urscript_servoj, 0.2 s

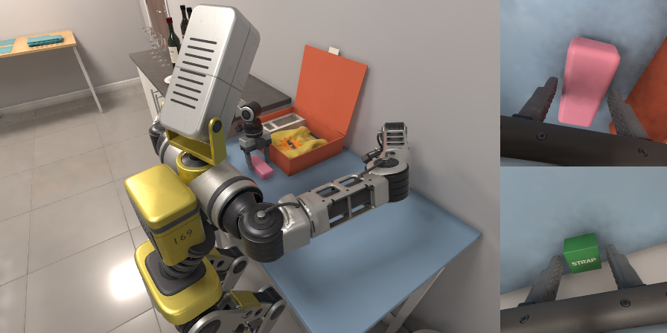R joints 96 19 -110 50 -86 69 -131, 651 -198 30, 27 -8 -96, 30 96 0, 57. L joints 90 58 -93 126 94 -77 -30, 348 163 32, -2 -21 -98, 99 -12 0, 67. Torso joints 296. Base. Camera -163 -480 687, 46 63 -63, 79 -62 -4
servoj([1.6777, 0.3308, -1.9165, 0.8735, -1.5034, 1.2097, -2.2844]) # right
rq_move(122) # right
servoj([1.5788, 1.0180, -1.6296, 2.1921, 1.6480, -1.3369, -0.5278]) # left
rq_move(101) # left
set_torso([0.296])
set_base([0.000, 0.000, 0.0000])

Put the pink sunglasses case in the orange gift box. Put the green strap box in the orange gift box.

servoj([1.6731, 0.3291, -1.9167, 0.8686, -1.5041, 1.2053, -2.2865]) # right
servoj([1.5737, 1.0174, -1.6322, 2.1917, 1.6416, -1.3334, -0.5272]) # left
set_base([0.000, 0.000, 0.0004])
